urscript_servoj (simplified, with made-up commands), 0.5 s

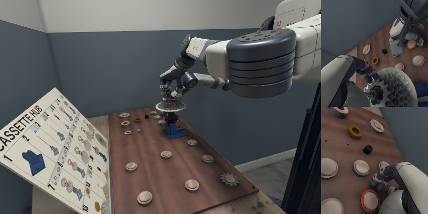R joints 27 29 -42 102 7 -82 57, 565 -180 851, 1 0 -100, 97 -25 2, 55, tips 14 12 124, 23 81 126, 6 81 125, -10 40 66, -22 39 59. L joints 74 31 -81 109 52 -67 31, 535 8 1006, 10 9 -99, -68 73 0, 55, tips 15 -10 125, 24 -79 125, 6 -82 125, -10 -41 61, -21 -40 55. Torso joints 756. Base. Camera 488 693 1210, 13 -93 -34, -99 -13 -5
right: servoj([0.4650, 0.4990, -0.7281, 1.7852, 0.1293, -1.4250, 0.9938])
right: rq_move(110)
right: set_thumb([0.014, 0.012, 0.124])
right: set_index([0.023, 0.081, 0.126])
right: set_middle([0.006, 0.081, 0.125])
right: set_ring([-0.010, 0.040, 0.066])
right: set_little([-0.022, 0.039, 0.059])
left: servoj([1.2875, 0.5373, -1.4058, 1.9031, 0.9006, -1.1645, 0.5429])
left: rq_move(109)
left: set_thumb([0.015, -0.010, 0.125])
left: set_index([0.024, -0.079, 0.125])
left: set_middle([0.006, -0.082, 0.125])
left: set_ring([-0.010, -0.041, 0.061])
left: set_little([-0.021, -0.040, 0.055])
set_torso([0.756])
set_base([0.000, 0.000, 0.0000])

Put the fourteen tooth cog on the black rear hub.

right: servoj([0.4654, 0.4985, -0.7282, 1.7843, 0.1294, -1.4247, 0.9936])
right: set_thumb([0.015, 0.012, 0.124])
right: set_middle([0.006, 0.082, 0.125])
left: servoj([1.2808, 0.5415, -1.4023, 1.8901, 0.9142, -1.1490, 0.5292])
left: rq_move(149)
left: set_thumb([0.016, -0.016, 0.125])
left: set_index([0.024, -0.076, 0.126])
left: set_middle([0.006, -0.080, 0.126])
left: set_ring([-0.010, -0.041, 0.060])
set_base([0.000, 0.000, -0.0002])
